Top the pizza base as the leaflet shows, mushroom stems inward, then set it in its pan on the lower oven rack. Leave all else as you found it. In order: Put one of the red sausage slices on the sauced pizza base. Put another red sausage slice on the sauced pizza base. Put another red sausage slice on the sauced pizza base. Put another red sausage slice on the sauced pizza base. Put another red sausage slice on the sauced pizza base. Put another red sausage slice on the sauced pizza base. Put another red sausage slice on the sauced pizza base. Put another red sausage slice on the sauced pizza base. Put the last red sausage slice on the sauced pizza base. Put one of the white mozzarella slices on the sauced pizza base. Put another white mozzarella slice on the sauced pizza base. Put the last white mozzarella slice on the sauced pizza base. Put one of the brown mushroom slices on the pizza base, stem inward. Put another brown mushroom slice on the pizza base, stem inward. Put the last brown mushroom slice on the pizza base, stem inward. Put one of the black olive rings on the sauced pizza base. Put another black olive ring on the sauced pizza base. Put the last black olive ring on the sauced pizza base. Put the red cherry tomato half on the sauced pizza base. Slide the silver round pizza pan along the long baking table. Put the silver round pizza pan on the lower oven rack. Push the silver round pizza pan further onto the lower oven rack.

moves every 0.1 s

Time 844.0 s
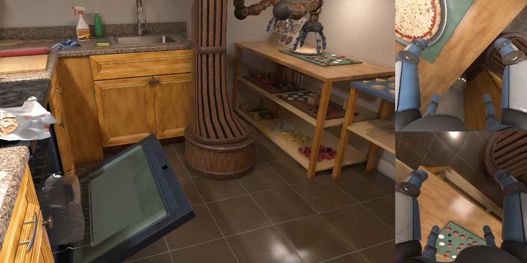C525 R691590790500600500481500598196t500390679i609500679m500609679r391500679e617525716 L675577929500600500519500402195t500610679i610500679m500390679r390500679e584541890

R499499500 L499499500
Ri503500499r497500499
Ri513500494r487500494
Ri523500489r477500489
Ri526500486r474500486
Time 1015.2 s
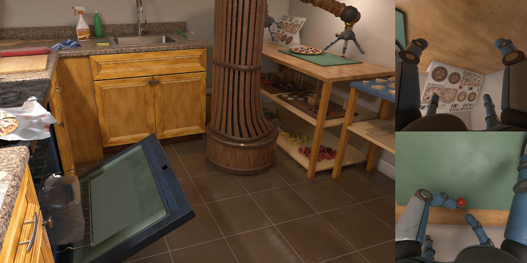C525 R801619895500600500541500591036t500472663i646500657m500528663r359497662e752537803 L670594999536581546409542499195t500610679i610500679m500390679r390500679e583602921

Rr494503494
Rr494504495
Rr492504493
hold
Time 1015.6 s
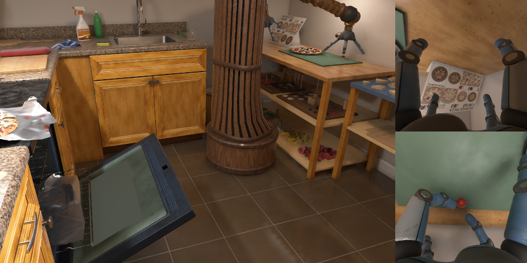C525 R801620895500600500541500591036t500472663i646500657m500528663r359498662e752537803 L670594999536581546409541499195t500610679i610500679m500390679r390500679e583602921

R500502500r494505494
R500509500r488505488
R500514499r490505490
R500515500r490505490
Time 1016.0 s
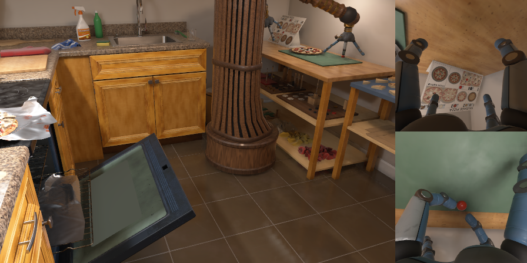C525 R800623894501600500542500591036t500472663i646500657m500528663r356499660e751539803 L670594999536581546409542499195t500610679i610500679m500390679r390500679e583602921

R501511501t500505500m500495500r496502496
R501507501r497502497e500500506
R500504501t500505500m500495500r497502498
Rt500505500m500495500
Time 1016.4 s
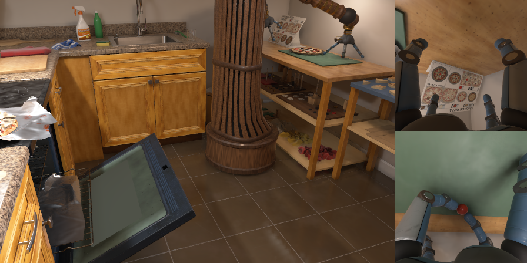C525 R801627894501600499542500591027t500477663i646500657m500523663r358498661e750540804 L670594999536581546409541499195t500610679i610500679m500390679r390500679e583602921

Rt500505500m500495500
Rt500505500m500495500
Rt500501498i499500501m500498498r498503498
Ri496500504r501503501
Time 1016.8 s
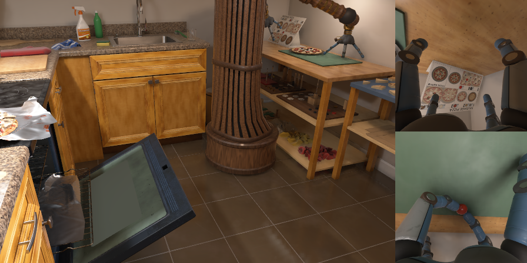C525 R801627894500600500542500591021t500481664i646500658m500521664r357497660e750540804 L670594999536581546409542499195t500610679i610500679m500390679r390500679e583602921

Ri494500505r503503503
Rr504503503
Rt500501500r504502503
R499495500i497500502
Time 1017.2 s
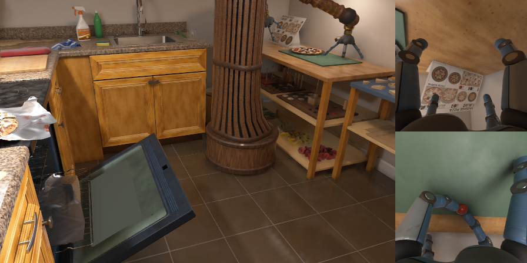C525 R801627894500600500541500591021t500480662i640500663m500521662r362500664e751540804 L670594999536581546409541499195t500610679i610500679m500390679r390500679e583602921

R499489499500500500500
R495479502500501500500i498500502m500499500
R487470510500502500500
R477468518500503500500i499500501e505489508
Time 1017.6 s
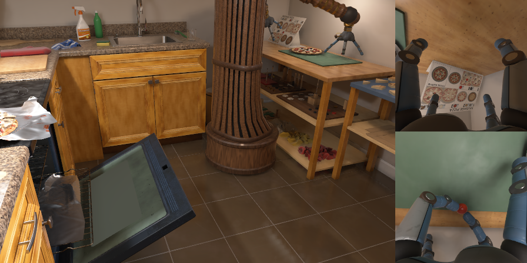C525 R799619896500600500542500591021t500480663i638500664m500521662r363500665e752538803 L670594999536581546409541499195t500610679i610500679m500390679r390500679e583602921

R469474525500504500500e504491514
R465481529500504501500m500498499r501500501e501496520
R463486531500504501500e499500523
R462490532500504500500e498501525
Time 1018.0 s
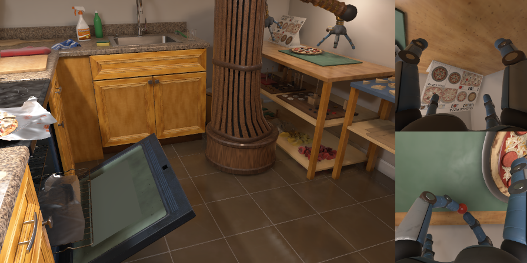C525 R785610908500600500548500588021t500480663i637500665m500520663r363500665e752536809 L670594999536581546409541499195t500610679i610500679m500390679r390500679e583602921

R461492532500504500500e497502527
R461494531500504501500e496503528
R462497531500504501500e494505530
R462499532500504500500e493504531
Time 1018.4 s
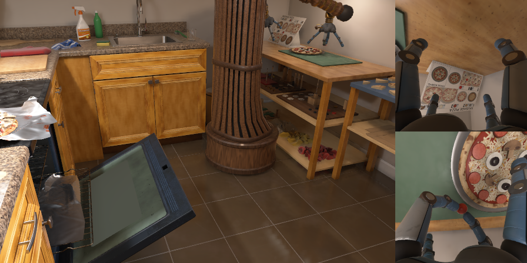C525 R768608923500600500554500584021t500480663i637500665m500520663r364500665e751537820 L670594999536581546409541499195t500610679i610500679m500390679r390500679e583603921

R461502532500504500500e492504532
R462505531500504500500e490506531
R463508530501504500500e488508531
R466513527501503500500e487508529
